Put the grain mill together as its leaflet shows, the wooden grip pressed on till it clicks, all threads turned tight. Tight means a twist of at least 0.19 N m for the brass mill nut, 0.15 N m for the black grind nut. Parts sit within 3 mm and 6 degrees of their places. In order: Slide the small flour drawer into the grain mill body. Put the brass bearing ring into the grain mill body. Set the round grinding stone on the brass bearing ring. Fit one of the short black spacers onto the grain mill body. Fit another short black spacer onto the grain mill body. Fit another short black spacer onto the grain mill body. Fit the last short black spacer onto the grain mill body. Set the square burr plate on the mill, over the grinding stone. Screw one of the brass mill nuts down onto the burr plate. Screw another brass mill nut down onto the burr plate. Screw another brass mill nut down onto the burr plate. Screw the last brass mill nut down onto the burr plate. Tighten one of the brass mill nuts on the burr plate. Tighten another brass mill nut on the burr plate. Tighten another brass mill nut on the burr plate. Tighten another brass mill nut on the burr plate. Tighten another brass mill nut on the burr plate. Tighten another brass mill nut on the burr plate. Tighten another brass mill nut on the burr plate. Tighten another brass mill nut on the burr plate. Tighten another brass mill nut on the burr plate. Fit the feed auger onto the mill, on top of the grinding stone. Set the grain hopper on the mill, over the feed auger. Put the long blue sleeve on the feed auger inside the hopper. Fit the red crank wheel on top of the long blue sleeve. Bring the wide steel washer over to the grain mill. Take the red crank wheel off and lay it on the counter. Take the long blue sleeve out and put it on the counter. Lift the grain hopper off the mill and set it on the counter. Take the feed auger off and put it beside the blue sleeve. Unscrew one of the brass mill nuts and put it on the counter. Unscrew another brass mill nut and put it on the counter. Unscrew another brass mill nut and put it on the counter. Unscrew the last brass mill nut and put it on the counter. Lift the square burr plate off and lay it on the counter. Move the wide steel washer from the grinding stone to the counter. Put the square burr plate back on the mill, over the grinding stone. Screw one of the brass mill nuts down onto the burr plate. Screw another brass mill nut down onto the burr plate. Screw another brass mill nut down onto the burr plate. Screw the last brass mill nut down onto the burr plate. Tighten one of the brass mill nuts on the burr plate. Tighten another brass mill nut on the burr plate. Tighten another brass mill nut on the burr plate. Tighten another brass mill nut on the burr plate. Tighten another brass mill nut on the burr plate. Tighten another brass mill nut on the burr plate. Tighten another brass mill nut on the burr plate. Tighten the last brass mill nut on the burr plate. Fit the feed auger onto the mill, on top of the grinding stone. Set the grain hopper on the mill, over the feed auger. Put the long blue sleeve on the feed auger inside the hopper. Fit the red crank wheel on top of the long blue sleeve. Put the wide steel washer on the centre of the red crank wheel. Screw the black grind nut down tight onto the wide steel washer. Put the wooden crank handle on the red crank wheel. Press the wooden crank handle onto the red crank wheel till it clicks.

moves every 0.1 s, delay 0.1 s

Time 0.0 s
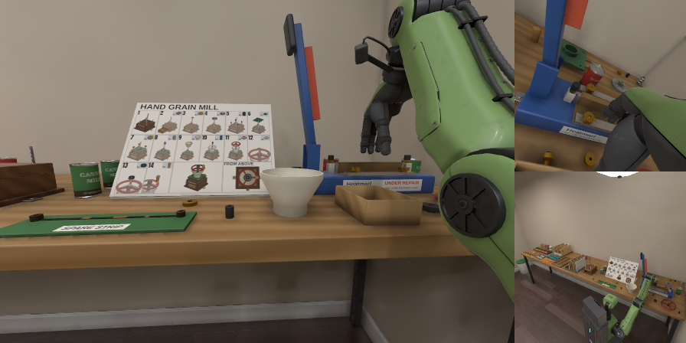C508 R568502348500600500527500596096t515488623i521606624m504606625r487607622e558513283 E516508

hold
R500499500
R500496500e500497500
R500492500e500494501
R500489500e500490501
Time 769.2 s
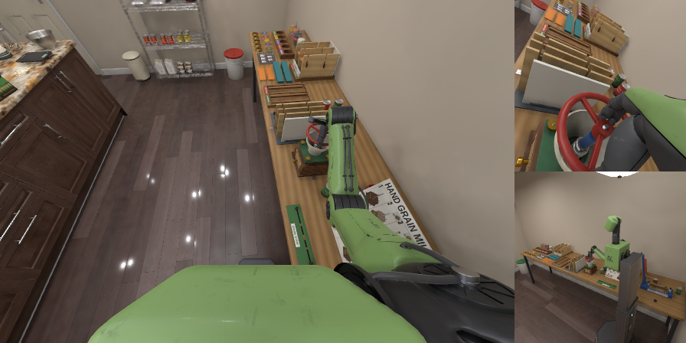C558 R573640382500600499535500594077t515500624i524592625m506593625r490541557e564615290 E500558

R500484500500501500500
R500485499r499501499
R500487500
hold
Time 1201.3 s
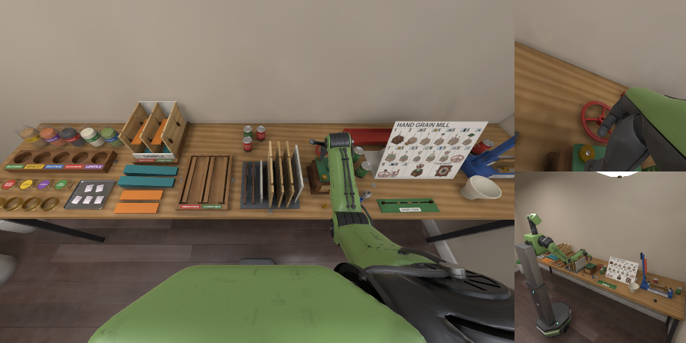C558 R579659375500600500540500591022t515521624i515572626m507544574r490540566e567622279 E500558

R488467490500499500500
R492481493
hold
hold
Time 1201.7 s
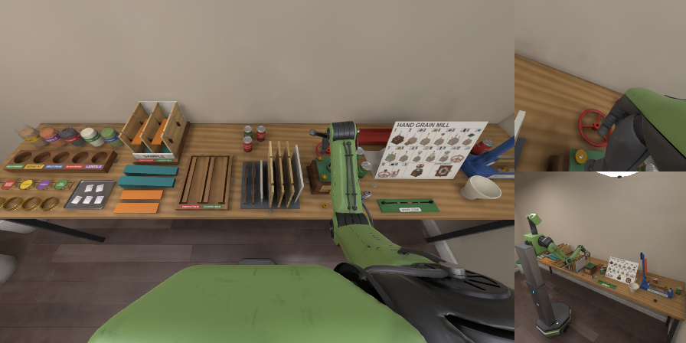C558 R575646371500600501540499592022t515521624i515572626m507544574r490540566e567622279 E500558

R500500501
hold
hold
B500500501
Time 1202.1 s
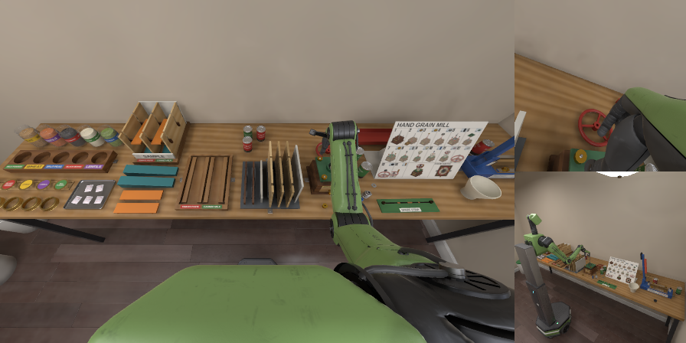C558 R574645371500600500540500592022t515521624i515572626m507544574r490540566e567622279 E500558

B500500506
B500500512
B500500520
B500500526
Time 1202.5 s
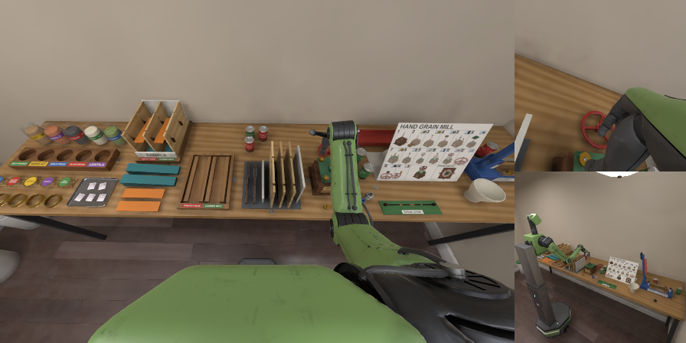C558 R574645371500600500540500592022t515521624i515572626m507544574r490540566e567622279 E500558

R498500501 B500500532
B500500538
B500500544
B500500550
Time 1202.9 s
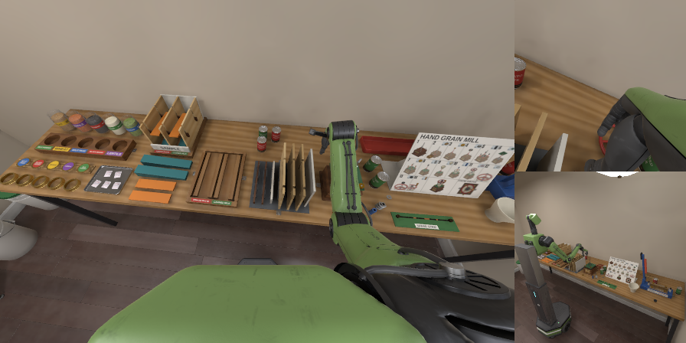C558 R574645372500600500540500592022t515521624i515572626m507544574r490540566e567622278 E500558

B500500554
B500500559
R499500500 B500500564
B500500569
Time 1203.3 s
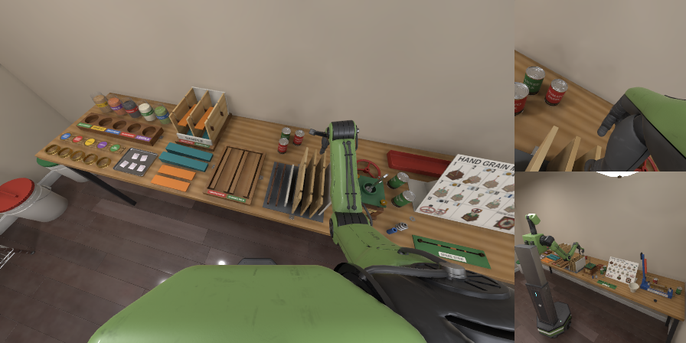C558 R574645372500600500540500592022t515521624i515572626m507544574r490540566e566622279 E500558

B500500573
B500500576
B500500580
B500500582
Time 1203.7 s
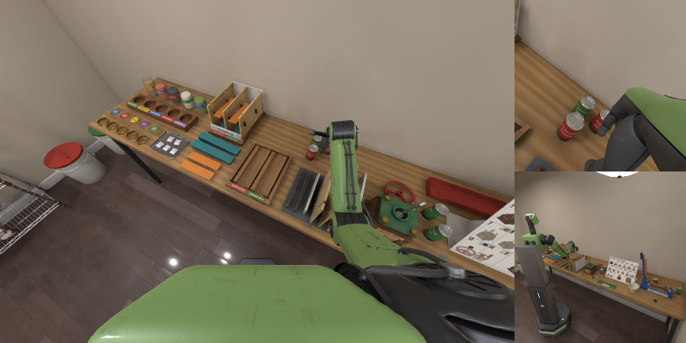C558 R574646371500600500540500592022t515521624i515572626m507544574r490540566e566622279 E500558

B500500585
B500500586
B500500587
B500500588
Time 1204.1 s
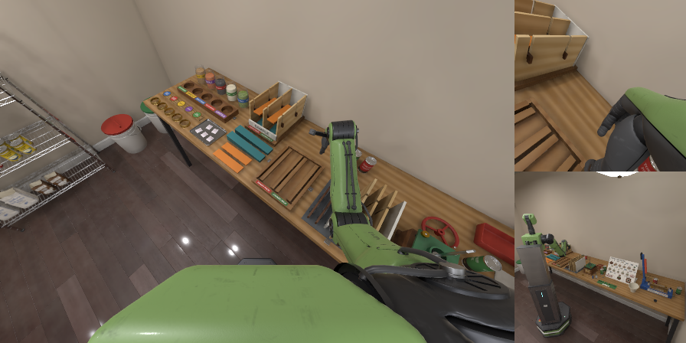C558 R574646371500600500540500592022t515521624i515572626m507544574r490540566e566622279 E500558

R499499500 B500500589
B500500588
B500500587
R499500500500500500500 B500500586
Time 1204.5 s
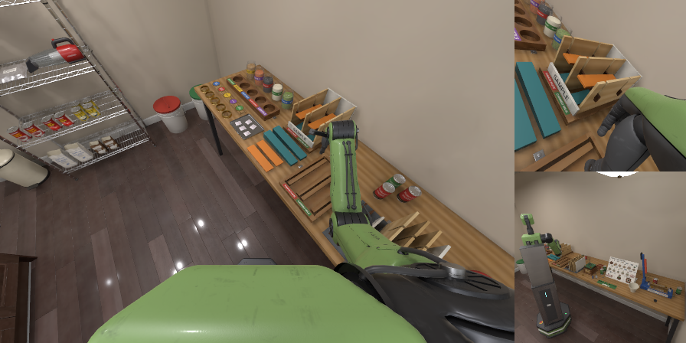C558 R574645372500600500540500592022t515521624i515572626m507544574r490540566e568622277 E500558

B500500584
B500500582
B500500579
R500500499 B500500576
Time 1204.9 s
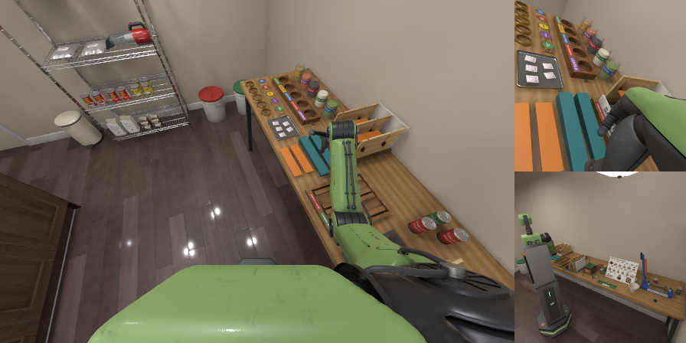C558 R574645372500600500540500592022t515521624i515572626m507544574r490540566e568622278 E500558

B500500573
B500500568
B500500564
B500500559
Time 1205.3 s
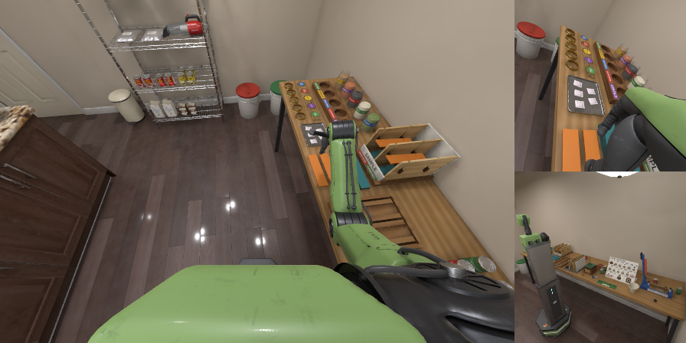C558 R574645371500600500540500592022t515521624i515572626m507544574r490540566e566622279 E500558

B500500554
R500500500 B500500548
B500500543
B500500537
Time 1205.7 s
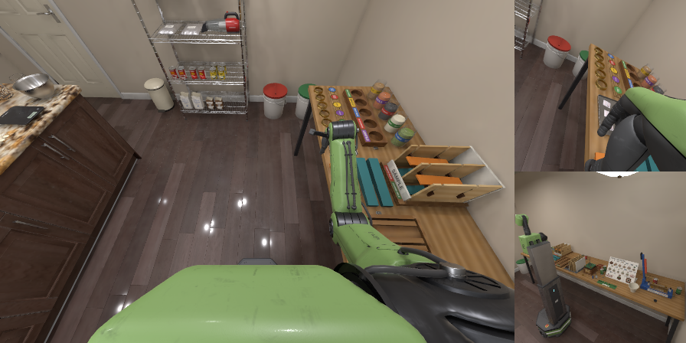C558 R574645371500600500540500592022t515521624i515572626m507544574r490540566e567622278 E500558

B500500531
R500500499 B500500524
B500500518
R501500499 B500500512
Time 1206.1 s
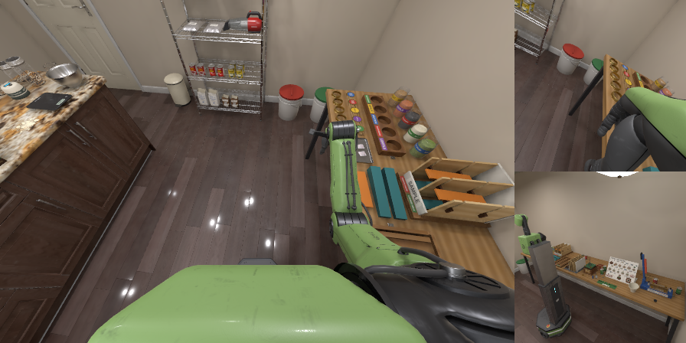C558 R574646371500600500540500592022t515521624i515572626m507544574r490540566e567622279 E500558

hold
B498500500
B493500495
R500499499500500500500 B486500492
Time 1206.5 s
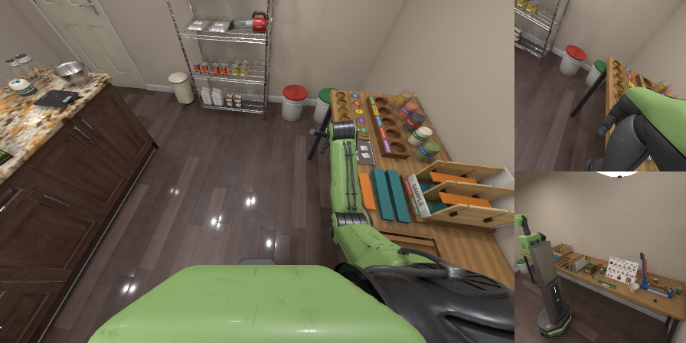C558 R574646371500600500540500592022t515521624i515572626m507544574r490540566e567622279 E500558

B479500489
B473500486
B467500483
B461500480
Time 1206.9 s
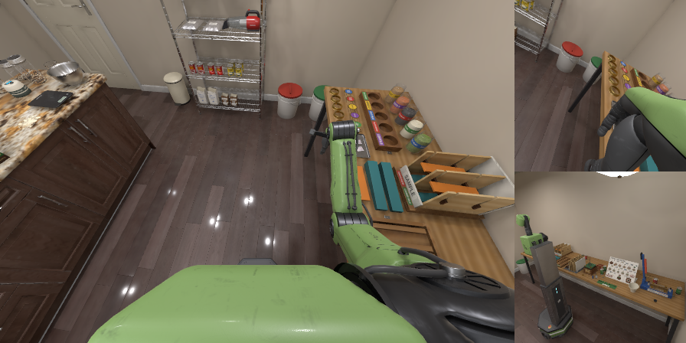C558 R574645371500600500540500592022t515521624i515572626m507544574r490540566e566622281 E500558

B456501478
B451501475
R501499498 B446501474
B442501472
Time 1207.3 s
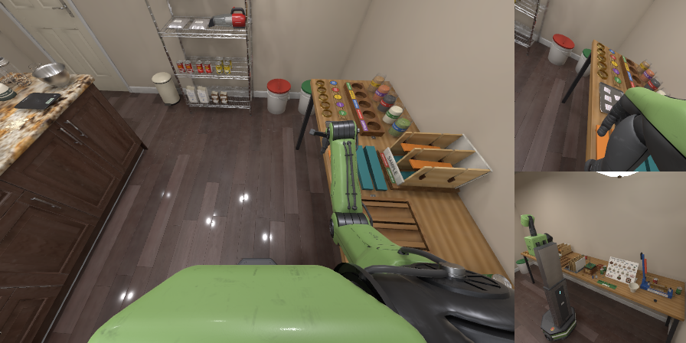C558 R574646371500600500540500592022t515521624i515572626m507544574r490540566e566622282 E500558

B438502469
B434502468
B431502468
B429502467
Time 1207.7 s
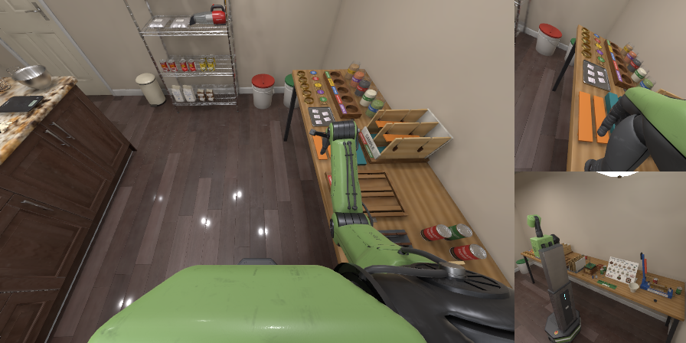C558 R575646371500600500540500592022t515521624i515572626m507544574r490540566e567622279 E500558

B427502464
B425502464
B424503463
B424503463
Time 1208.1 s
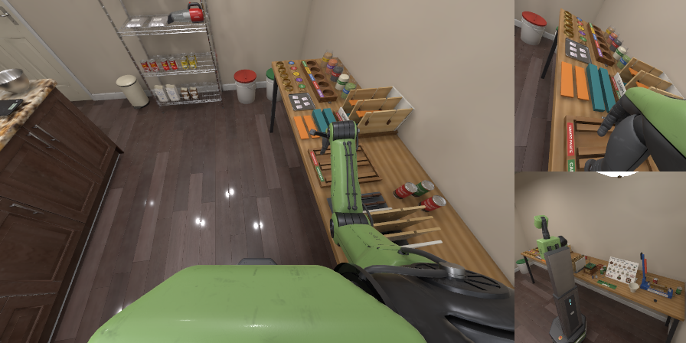C558 R575646371500600500540500592022t515521624i515572626m507544574r490540566e566622284 E500558

B424503464
B425502466
B426503465
B428503465
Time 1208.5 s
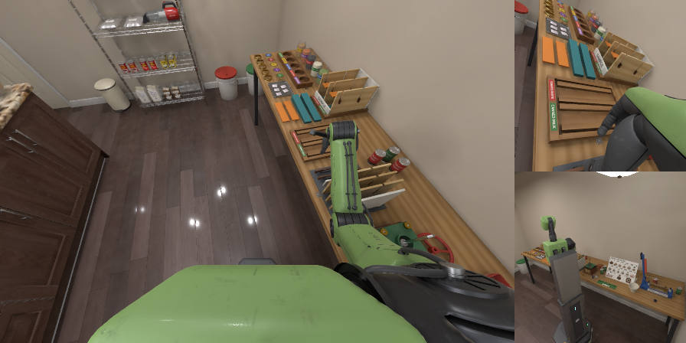C558 R575645371500600500540500592022t515521624i515572626m507544574r490540566e566622284 E500558

B430502467
B433502470
B436502469
B439502470
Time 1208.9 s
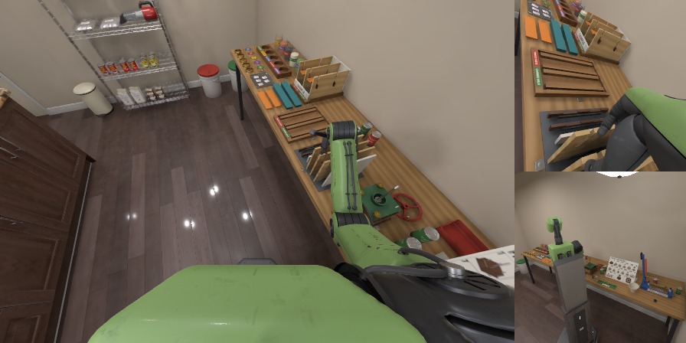C558 R575645371500600500540500592022t515521624i515572626m507544574r490540566e567622279 E500558

B443502474
B448502476
B454501479
B459501482
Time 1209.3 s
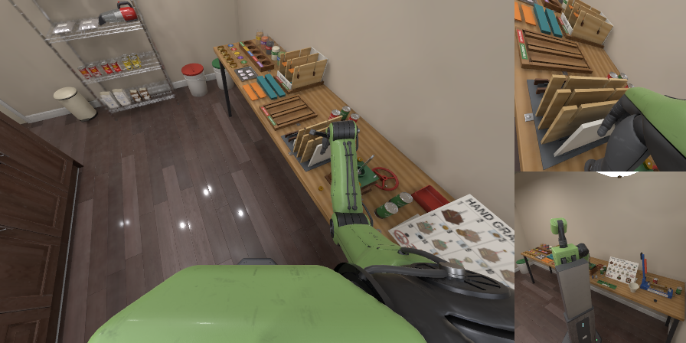C558 R575645371500600500540500592022t515521624i515572626m507544574r490540566e566622283 E500558

R498501503 B464501483
R499501502 B470501485
B476501490
B482501493
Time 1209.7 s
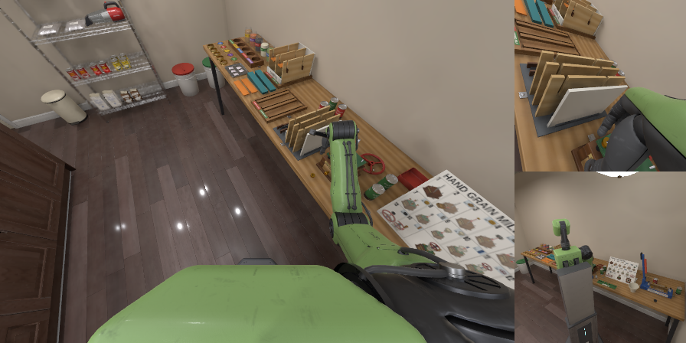C558 R574645372500600500540500592022t515521624i515572626m507544574r490540566e566622280 E500558

B488500495
B494500497
hold
hold
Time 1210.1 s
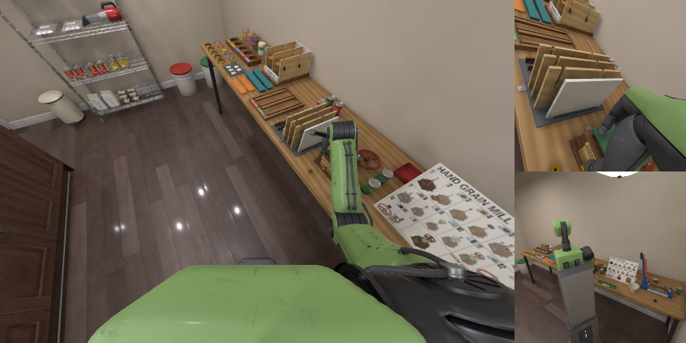C558 R574645371500600500540500592022t515521624i515572626m507544574r490540566e567622279 E500558

hold
hold
hold
hold
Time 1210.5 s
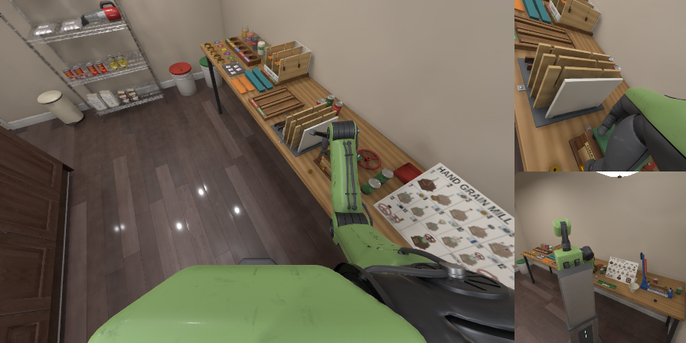C558 R574645371500600500540500592022t515521624i515572626m507544574r490540566e567622279 E500558

hold
hold
R501514504500499500500t500499500i500501500
R501528507500498500500
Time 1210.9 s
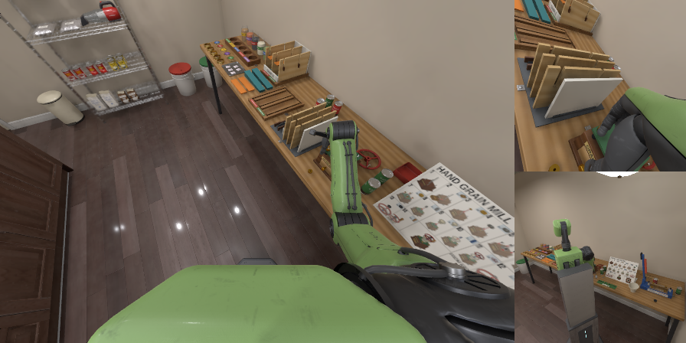C558 R575646371500600500540500592022t515521624i515572626m507544574r490540566e567622279 E500558

R501540508500497500500
R501543508500497500500
R501546505500497500500
R500545503501497500500
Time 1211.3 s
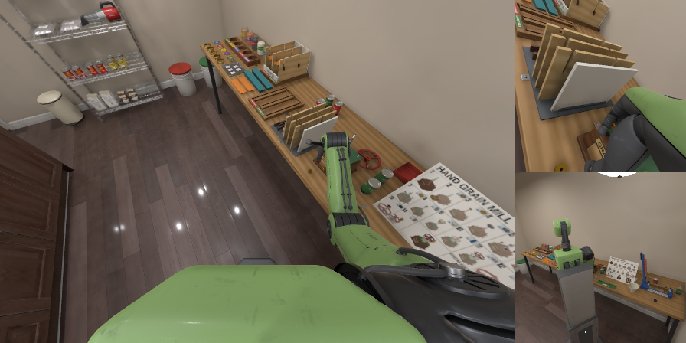C558 R575663375500600499536501593023t515520624i515573626m507544574r490540566e565623279 E500558

R500544500501497500500
R500540499
R500533499500498500500
R500524500
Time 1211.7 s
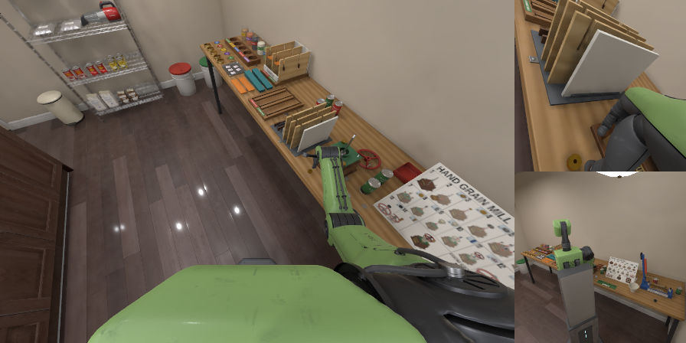C558 R575681375500600500533500595023t515520624i515573626m507544574r490540566e563623279 E500558

R500513501
hold
hold
hold
R500515499500499500500
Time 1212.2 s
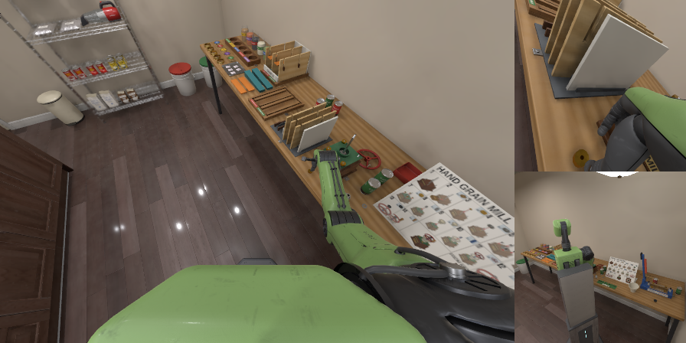C558 R575685375500600500532500595023t515520624i515573626m507544574r490540566e562623280 E500558

R500529499500498500500
R500531499
R500523501
R500513500500499500500
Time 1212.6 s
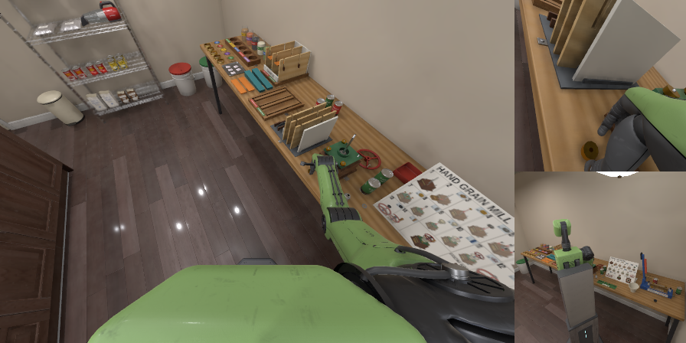C558 R575696375500600500530500595023t515520624i515573626m507544574r490540566e561620284 E500558

hold
R500500499
hold
Rt500504501i500495500
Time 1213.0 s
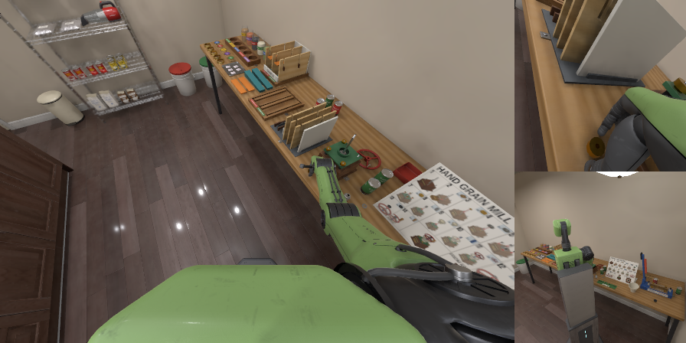C558 R575698375500600500529500596023t515520624i515573626m507544574r490540566e561620285 E500558

Ri500494500
Rt500505500i500494500
Rt500506500i500494500
Rt500506500i500494500
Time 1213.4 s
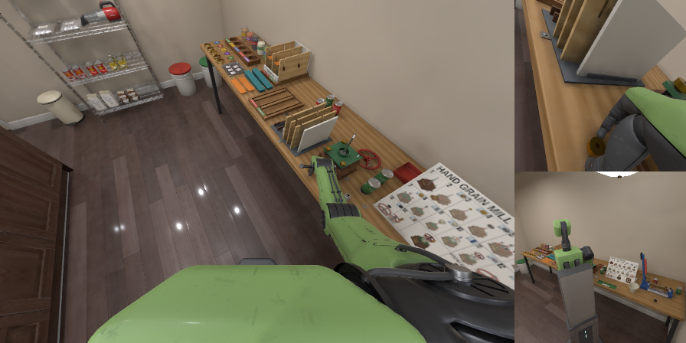C558 R575698375500600500529500596017t515524625i515568626m507544574r490540566e561620285 E500558

Rt500505500i500494500
Rt500505500
Rt500504498i501495498
Rt500509497i501491497m500500498r500500498
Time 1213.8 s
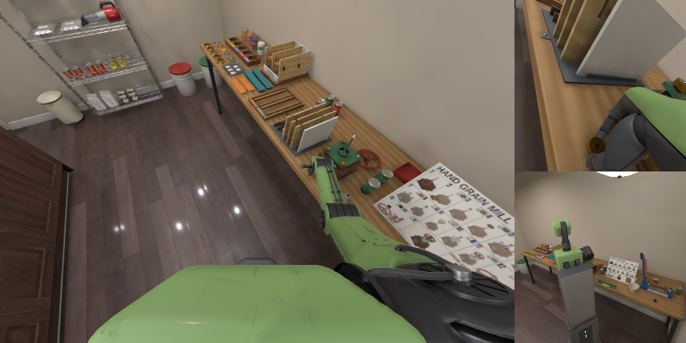C558 R575698375500600500529500596010t515529625i515564626m507544574r490540566e561620285 E500558

Rt501512496i502487496m500500497r500500497
Ri502488497m500500497
Rm500500497r500500497
Rm500500497r500500497
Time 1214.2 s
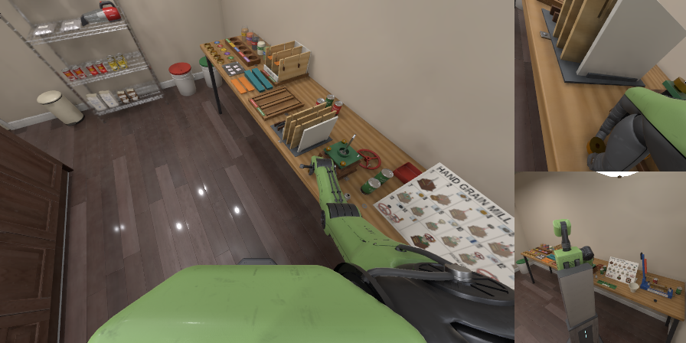C558 R575698375500600500529500596009t515529624i516562626m507544571r490540563e561620285 E500558

Rm500500497
Rm500500497r500500497
R500498500
R500489500500501500500m500500497r500501497
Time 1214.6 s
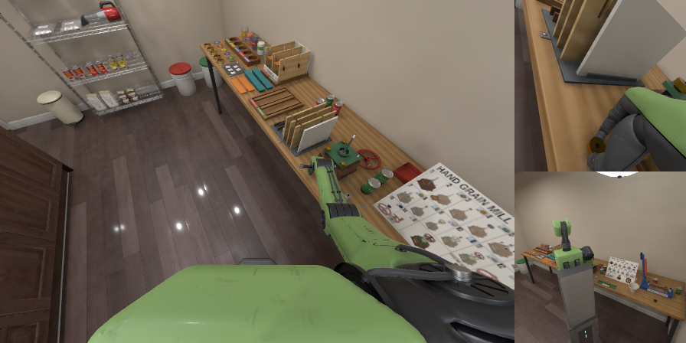C558 R575698375500600500529500596009t515529624i516562626m507544568r490541560e561620285 E500558

R501478501
R501465502500502500500m500500497r500501498
R501458503500502500500
R502455506500503500500
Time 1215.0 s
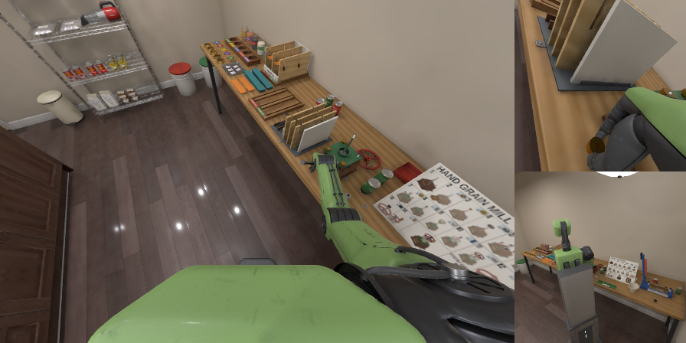C558 R575689375500600500531500595009t515529624i516563626m507544565r490542557e562622281 E500558

R503455509500503500500t502512497i501488496m500501499r499501499
R503455511500503500500
R503456510500503500500
R503459508500503500500
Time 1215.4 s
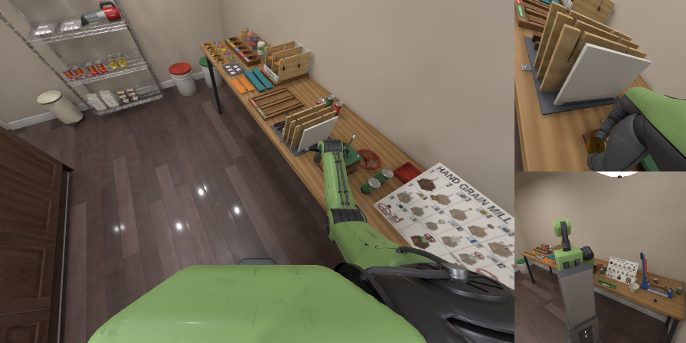C558 R577671378500600500535500594009t515529624i515562626m507545563r489543556e564621282 E500558

R502466505500502500500
R501480503500501500500
hold
R500500500
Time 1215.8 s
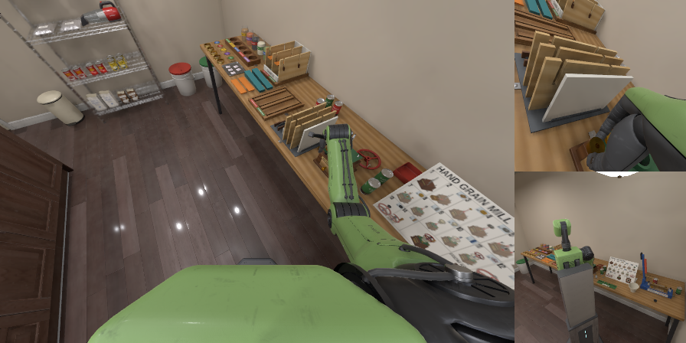C558 R577657381500600500538500593009t515529624i515562626m507545563r489543556e565619285 E500558

hold
B500500499
B500500490
B500500473
R501500499 B500500454
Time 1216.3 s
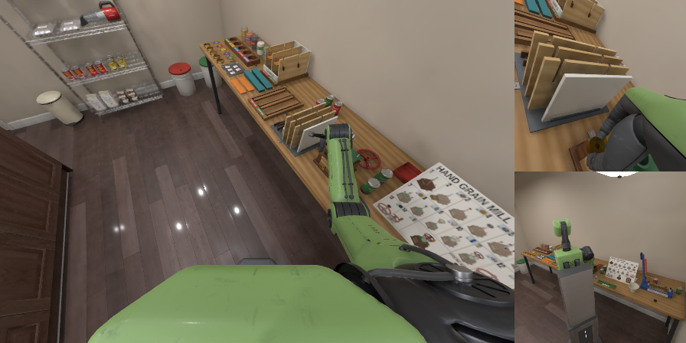C558 R577657381500600500538500593009t515529624i515562626m507545563r489543556e566619285 E500558

R502499499500501500500 B500500442
R502499499 B500500438
B500500444
R499500500500500500500 B500500457
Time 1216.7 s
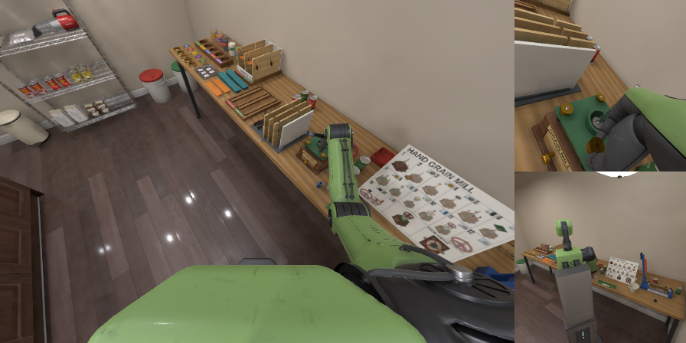C558 R578657381500600500538500592009t516529624i515562626m507545563r489543556e565618285 E500558

B500500476
R498500501 B504500491
R498500501 B516500496
B533500493
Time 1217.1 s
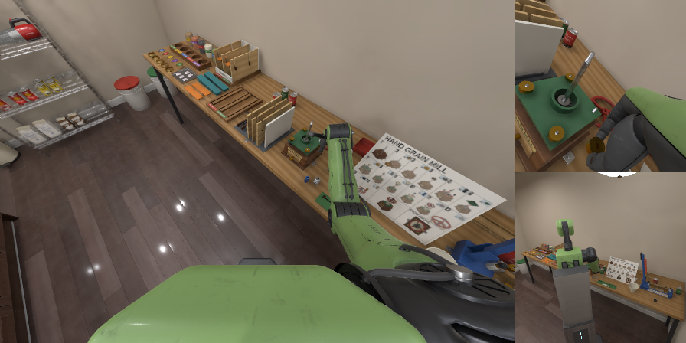C558 R578657381500600500538500592009t516529624i515562626m507545563r489543556e565619286 E500558

B546500488
B552499485
B550499485
B542499488
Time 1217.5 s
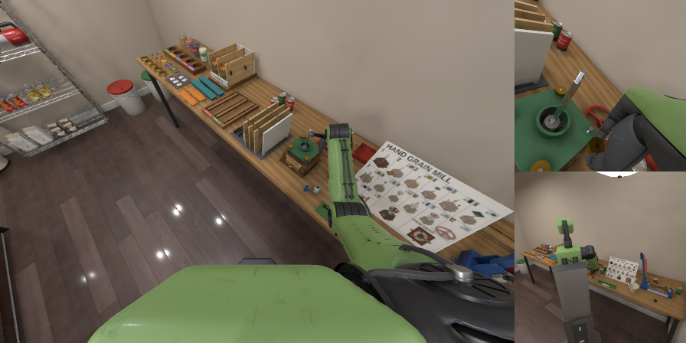C558 R578657381500600500538500592009t516529624i515562626m507545563r489543556e566618284 E500558

B526500494
hold
hold
hold
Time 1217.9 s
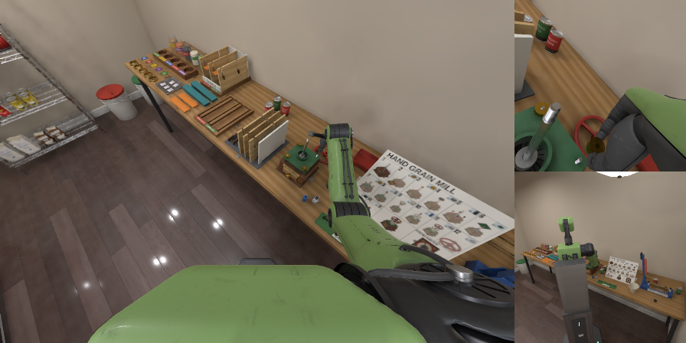C558 R577657380500600499538501592009t516529624i515562626m507545563r489543556e565618283 E500558

hold
hold
hold
hold
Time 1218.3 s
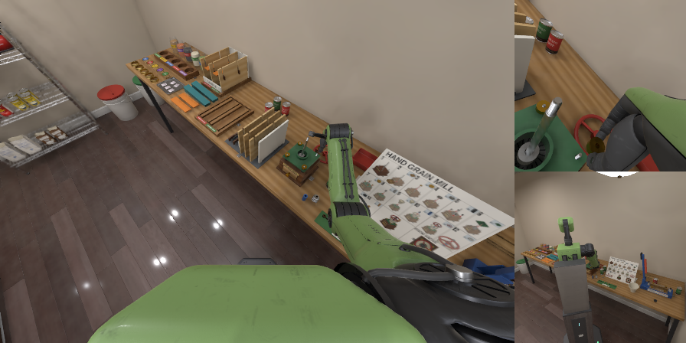C558 R578657381500600500538500592009t516529624i515562626m507545563r489543556e565618285 E500558

hold
R498508498500499500500
R497517499500498500500
R497516499
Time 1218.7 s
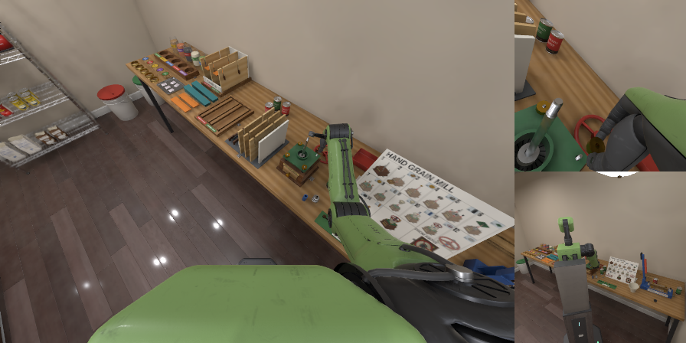C558 R577659381500600500537500593009t516529624i515562626m507545563r489543556e565619285 E500558

R499506500t500511497
hold
hold
hold
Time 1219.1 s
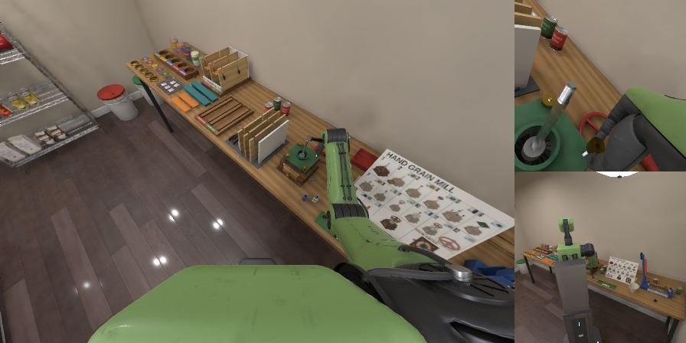C558 R577662380500600500537500593009t515529624i515562626m507545563r489543556e565619284 E500558

hold
R500504501
R500509502500499500500
R499511501
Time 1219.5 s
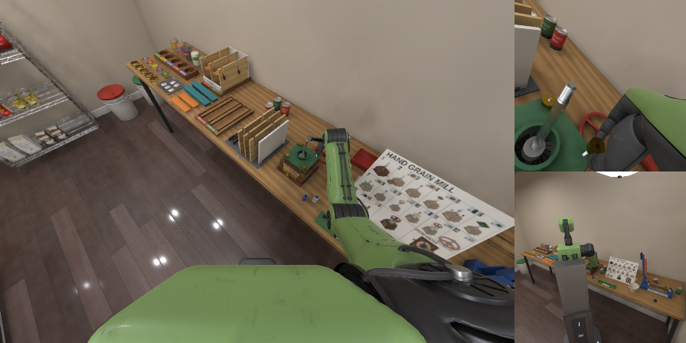C558 R577662381500600500537500593009t515529624i515562625m507545563r489543556e565619284 E500558

R499510500
R500510500
R500509500500499500500
R499506500t502512497
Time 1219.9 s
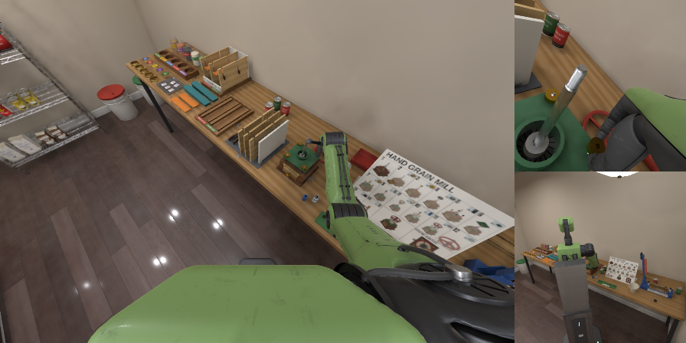C558 R577667381500600500536500593009t514529624i515562625m507545563r489543556e564619284 E500558

hold
hold
hold
Rt502509498i502491497
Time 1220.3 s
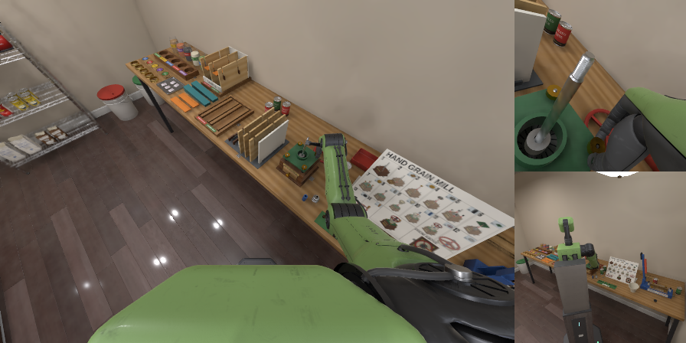C558 R577668381500600500535500594010t515529624i516563625m507545563r489543556e564619284 E500558

R500500499t501503499i501497499
R500501499t500499500i500501500
R499502499t500498500i499502500
R497502494t500497500i499503500
R496501489t500495500i500503500
R501501488500501500500i500505499m500498503r500498504
R507501487500503500500i501501499m500499506r501497506
